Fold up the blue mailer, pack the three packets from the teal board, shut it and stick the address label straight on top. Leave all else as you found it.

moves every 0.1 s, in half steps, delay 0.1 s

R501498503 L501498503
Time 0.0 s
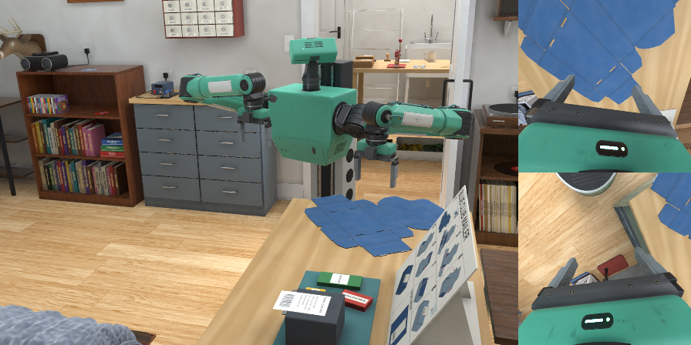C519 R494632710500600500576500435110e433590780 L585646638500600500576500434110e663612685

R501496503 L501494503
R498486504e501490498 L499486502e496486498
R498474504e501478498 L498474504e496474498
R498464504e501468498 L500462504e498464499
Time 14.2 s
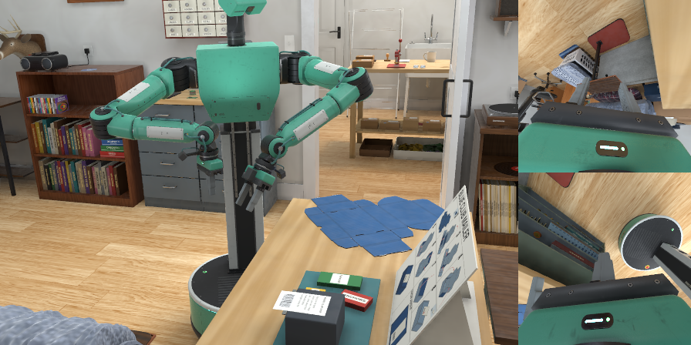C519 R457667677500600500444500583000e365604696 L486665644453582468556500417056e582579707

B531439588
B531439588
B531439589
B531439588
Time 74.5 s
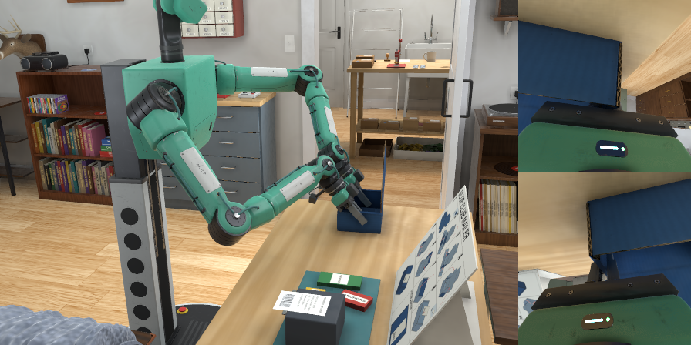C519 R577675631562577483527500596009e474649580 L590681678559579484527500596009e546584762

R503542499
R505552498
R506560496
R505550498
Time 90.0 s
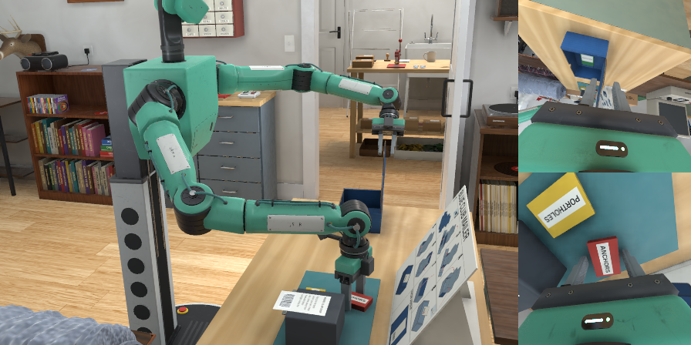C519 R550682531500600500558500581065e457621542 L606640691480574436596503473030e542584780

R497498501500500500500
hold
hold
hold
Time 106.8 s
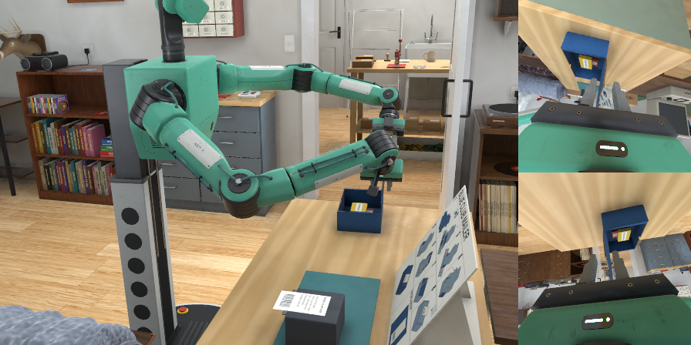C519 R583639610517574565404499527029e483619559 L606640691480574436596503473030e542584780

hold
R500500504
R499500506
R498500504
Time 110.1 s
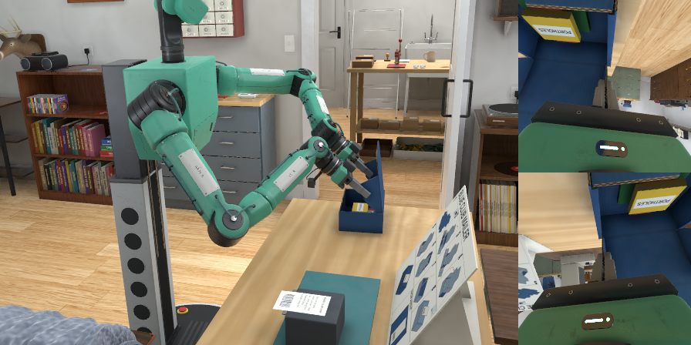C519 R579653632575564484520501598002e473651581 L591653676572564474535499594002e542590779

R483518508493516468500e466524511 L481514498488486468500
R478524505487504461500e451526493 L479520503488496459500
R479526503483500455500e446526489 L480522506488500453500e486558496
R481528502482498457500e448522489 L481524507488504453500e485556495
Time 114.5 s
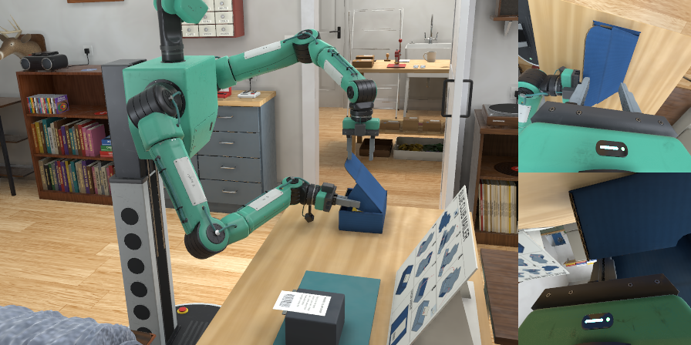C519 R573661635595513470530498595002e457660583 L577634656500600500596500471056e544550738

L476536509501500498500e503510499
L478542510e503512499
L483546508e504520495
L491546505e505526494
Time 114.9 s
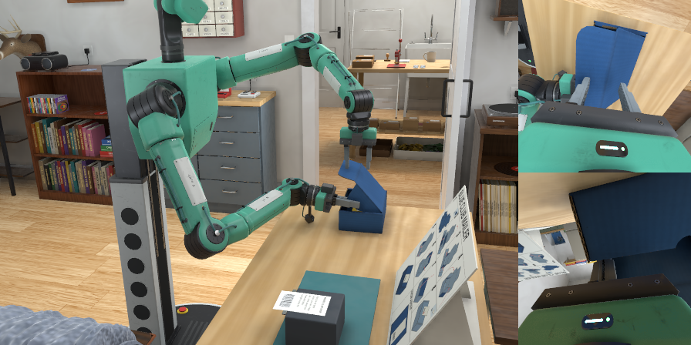C519 R573662635595512471530498595002e457660583 L574642657500600500596500471056e545553739

L504542502e506530487
L514536498e505530485
L517528497
L517520497498500495483
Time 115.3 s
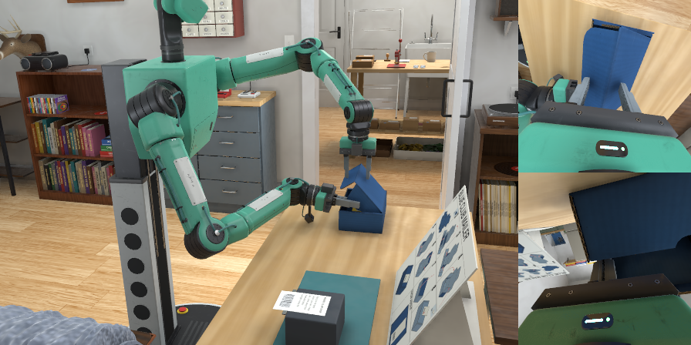C519 R573662635595513471530498595002e457660583 L575649657500600500596500471056e545557737

L512510499494500475500
R497498503502500501522 L502502501487500457500
L492498503489500466500
L493496501
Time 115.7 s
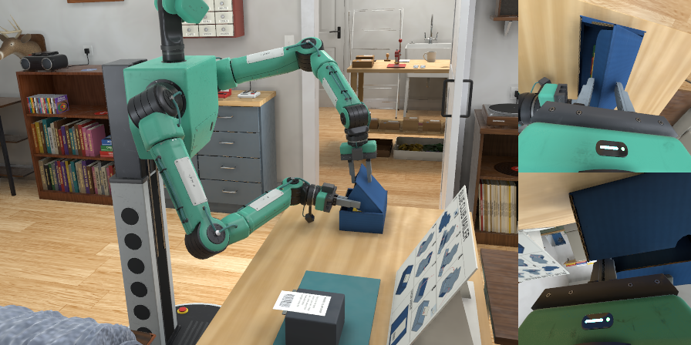C519 R574662635594514470530498595010e457660583 L578652656515599496594484471040e545555738

hold
R499500502
R484500506
R468498512
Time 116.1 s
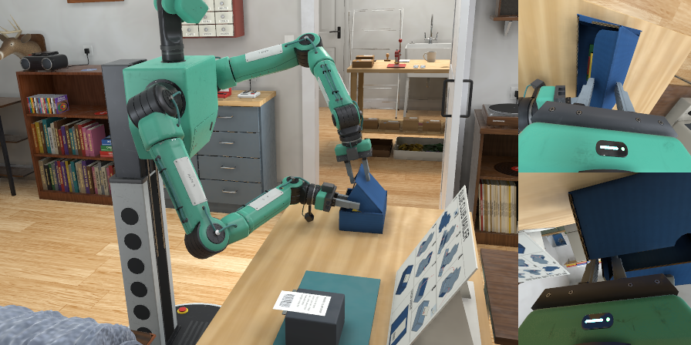C519 R573662635594514470531498595024e457660583 L577651656521598494593478472040e545552739

R451496515
R445496515 L497502501499500497494
R457494498 L494514504493500477500e503510512
R473492477e482492472 L489526506487500457500e507526523
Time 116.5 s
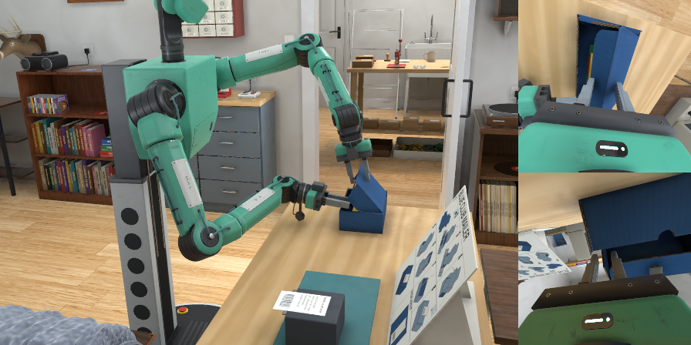C519 R565661638594514470530498595024e452662583 L577651656522597493593477472037e545552739

R479490460e481484459 L486530507486500454500e508530517
R485494469 L490518502492500474500
L496508500497500492500
hold
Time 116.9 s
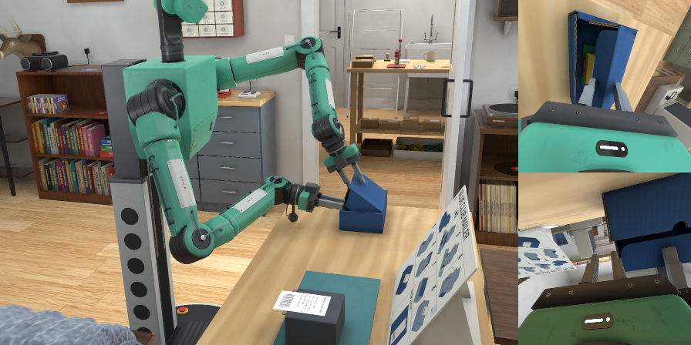C519 R560660631594514470531498595024e447660577 L575656657546588486584452474035e546556742

hold
L499498502
hold
hold
hold
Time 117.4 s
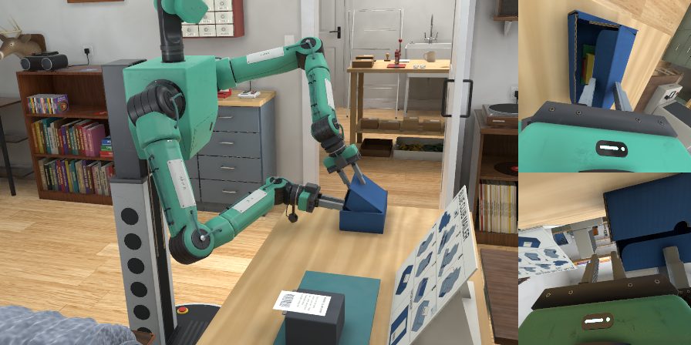C519 R560660631594514470531498595024e447660577 L575656657546588486584452474035e546556742

hold
R492494488 L495506502498500490500
R485492471 L492514503494500480500
R479490460 L489526504491500472500e510556511
R478490457 L489532504490500465500e512578512
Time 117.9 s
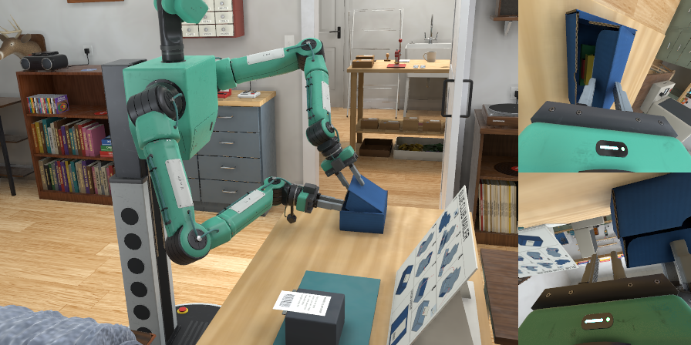C519 R557659626594514470531497595024e444659572 L574658657557581483577441476035e546561743

R486492472 L489538504487500461500e509578500
R494498489 L492534503486500463500e505576498
L495522502491500476500e503558503
hold
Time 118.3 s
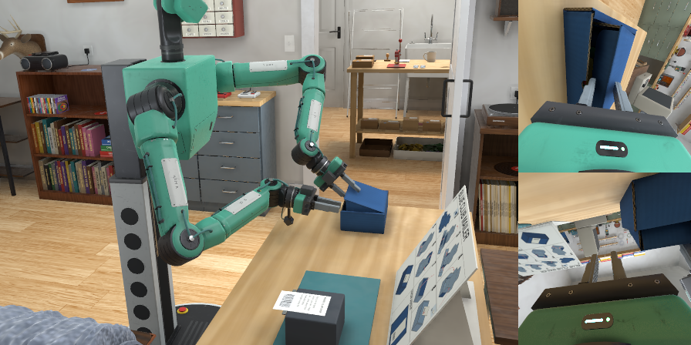C519 R556659622594515470531497595024e442657569 L573665658574563477560422482035e548575744

hold
hold
hold
R499498502
hold
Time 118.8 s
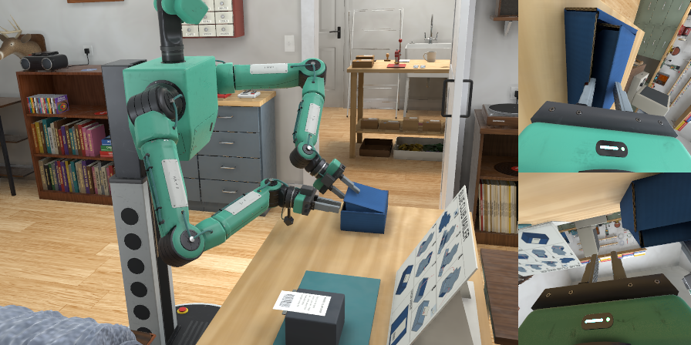C519 R556658622594514470531497595024e442657569 L573665658575563477560422482035e548576744

hold
R499498502
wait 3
R500482467474496528516e521460459 L495498502513500534503e501512531
R501466430451492555500e539424423 L491494505523500570507e500526553
R488460405446486561500e525400402 L491492505524500581500e499518535
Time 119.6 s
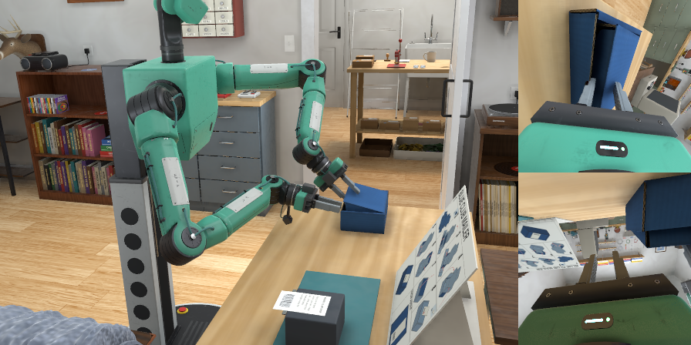C519 R556656617592523469528513595039e443655566 L572665658564575482572434478042e548577746

R468466396455480556500e493390394 L489494506523500579517e500506500
R451468390466478550500e463380393 L480496504520500566500
R441472392474476543500e439376402 L474500504515500553508
R438474395480476539500e424370415 L475512506510500540500
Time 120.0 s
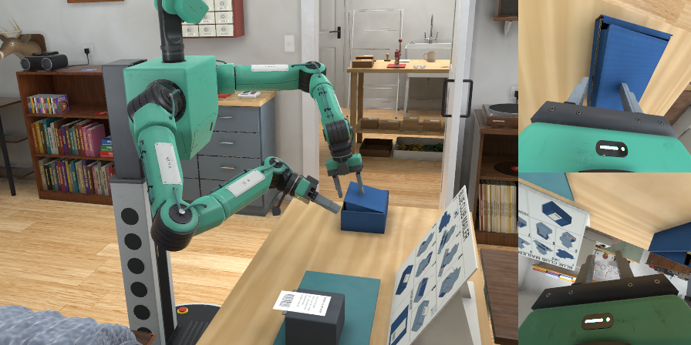C519 R550650595583548471502549587040e443632544 L570664658517598496594482471068e548578749

R438474395480476539500 L481518507506500525500
R438474395480476539500 L490522508505500513500
R437476397480476539500 L495524506502500505500
R438476395480476539500 L498516504
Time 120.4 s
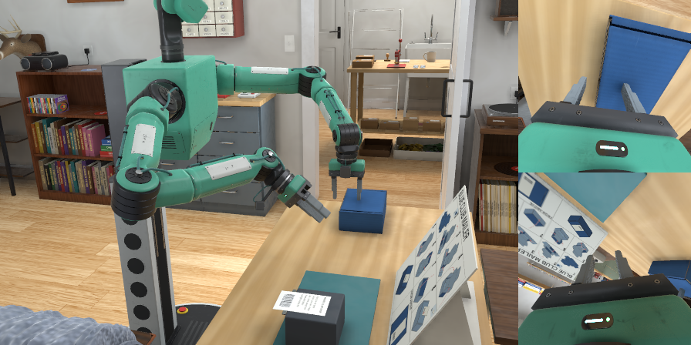C519 R536645569570568477468558575040e421598527 L567668659501600500596499470068e548583746

R438476395480474539500 L498508504
R439476393480474539500 L503476508499500502500
R439476393480476539500 L510436516498500504500
R437480397482476536500 L533420535492500503500
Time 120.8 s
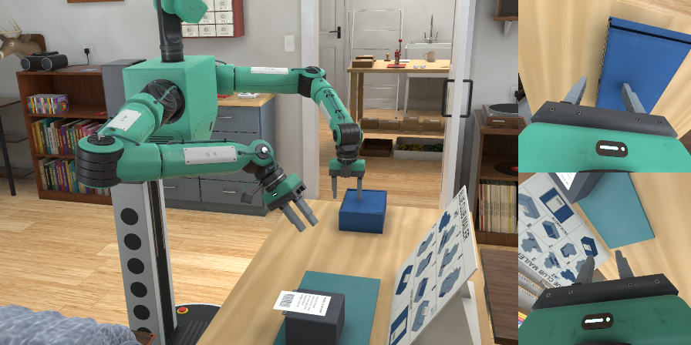C519 R523640545552582477439555557040e407580526 L568662660500600499596500470068e548581749

R434488400484474530500 L553438557485500504500
R431502401486472520500e473472507 L567456570480498506500e494494581
R432516403491472509500e441444519 L572464573477500507500e492500575
R425528395495470502500 L573466571477500507500e489506568
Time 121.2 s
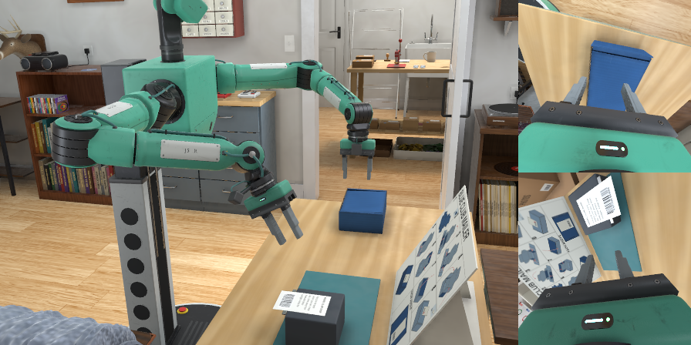C519 R510640524544587479422549539040e395569528 L581651673496599485596500471068e546578765

R422532401496472498500 L568466568480500506500e487510558
R451520438500482496500 L547474548487500505500
R480506476499492497500 L519490522495500502500
hold
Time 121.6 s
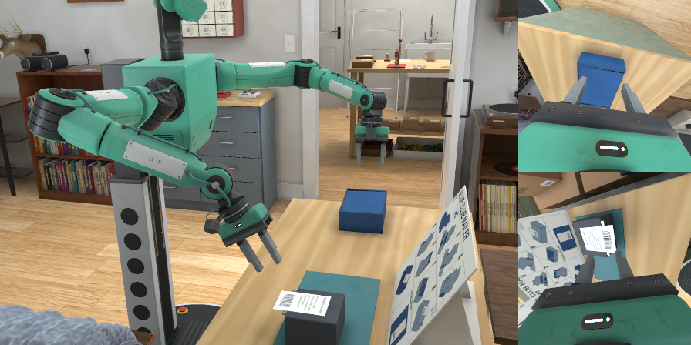C519 R500645510548586485418550528040e388559531 L591646683492597475596500471068e544579773

hold
L497498501
hold
R496496505
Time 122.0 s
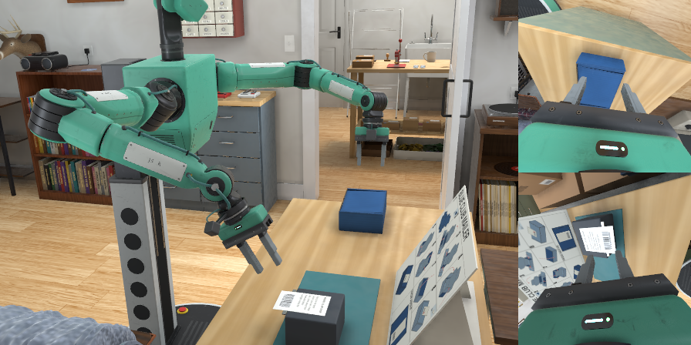C519 R500646510548586484418550527040e388559531 L591647683493597475596500471068e544580774

L498498504
R498498505
L498498504
hold
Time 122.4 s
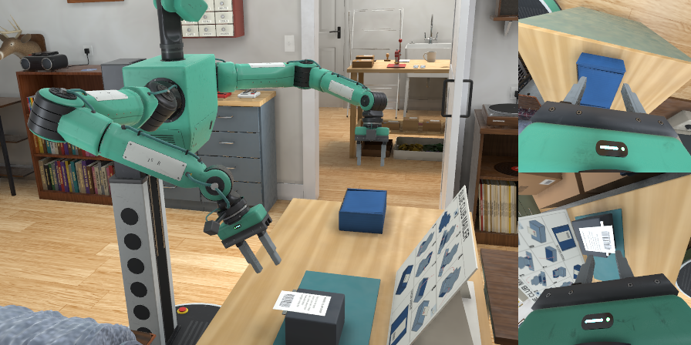C519 R500645510548586484418550527040e388559531 L591647683493597476596500471068e544580774

hold
R514528493
R526556486
R526568486502502501500
R520562489
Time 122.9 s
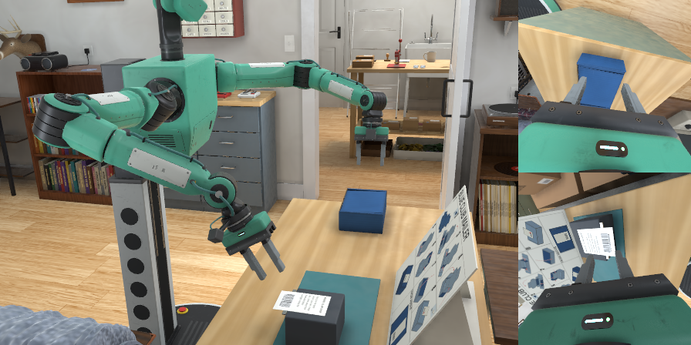C519 R503651509548586485418550527040e392563530 L591647683493597475596500471068e544580774

R518552495
R517540497
R514518498
R512498497
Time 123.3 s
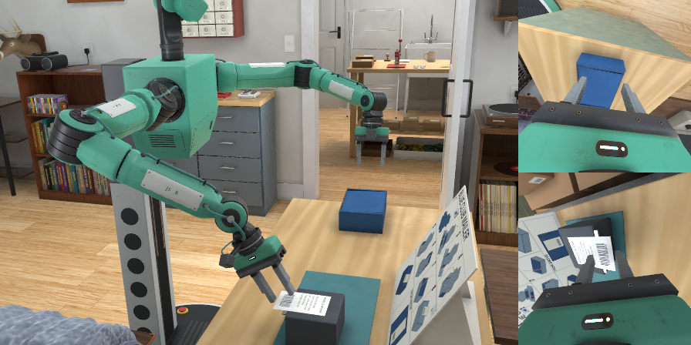C519 R507664507547587485418550528040e398571527 L591647683493597476596500471068e544580774

R508480497
R504474500498500499480
R502478501
R499486502500500500461
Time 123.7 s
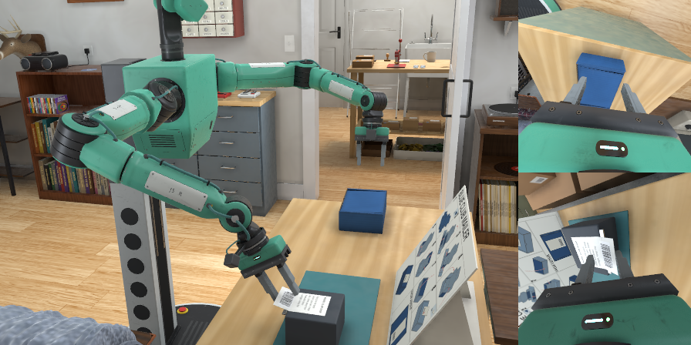C519 R509661506547587484418550528028e399571527 L591647683493597475596500471068e544580774

R502494501
hold
hold
hold
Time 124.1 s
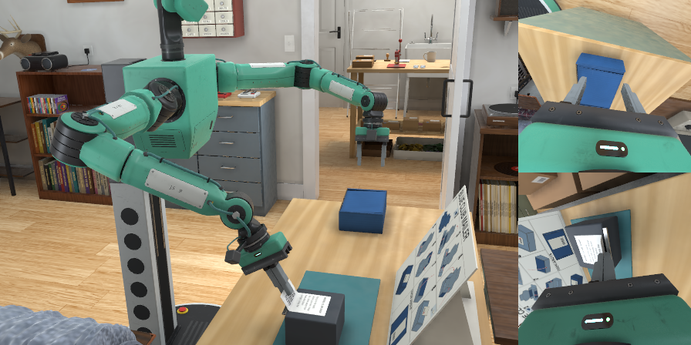C519 R510660506547587485418550528000e399571527 L591647683493597476596500471068e544580774

hold
hold
hold
R499496502
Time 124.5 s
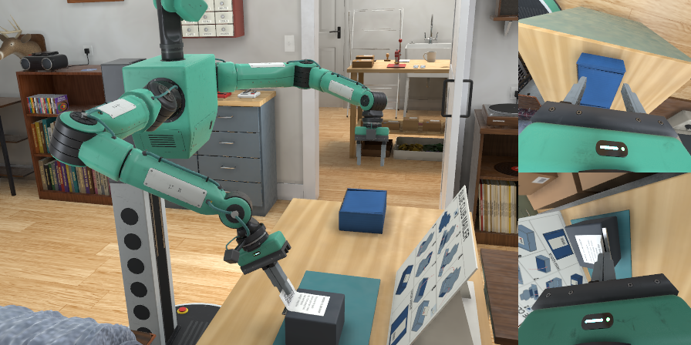C519 R509660506547587484418550528000e399571527 L591647683493597475596500471068e544580774

hold
hold
hold
R500494500
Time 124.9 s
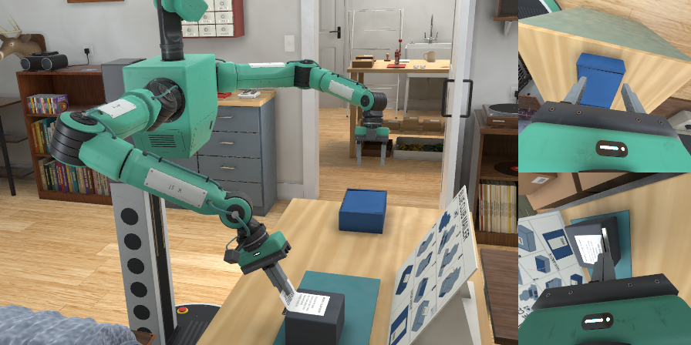C519 R509660506547587484418549528000e399571527 L591647683493597476596500471068e544580774

hold
hold
hold
R504488502
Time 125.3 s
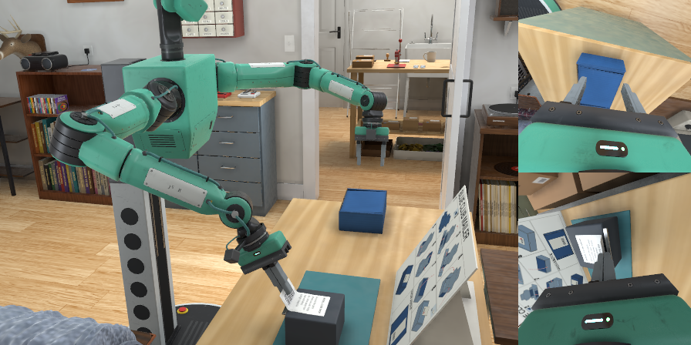C519 R509660506547587484418550528000e399571527 L591647683493597475596500471068e544580774

R507474499
R515458496
R520452496
R524444496
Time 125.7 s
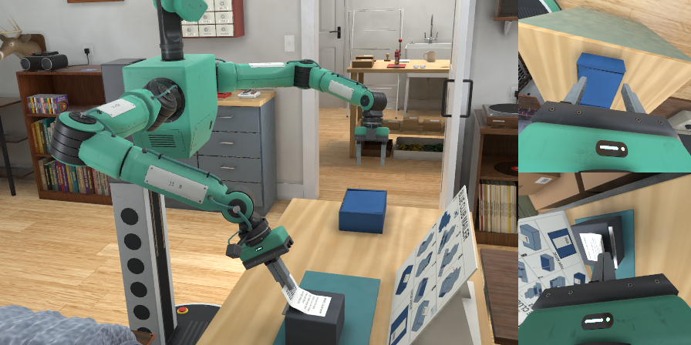C519 R512654505547587485418550528000e399571527 L591647683493597475596500471068e544580774

R523440493
R523432493
R525430503
R531450547497496503500
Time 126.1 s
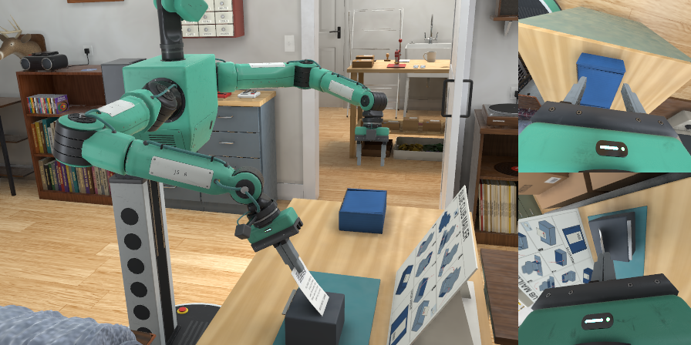C519 R517641503547587485418550528000e400573527 L591647683493597476596500471068e544580774

R539480593493490506500
R545494617491488505500
R546496620491490505500
R546496622493490506500
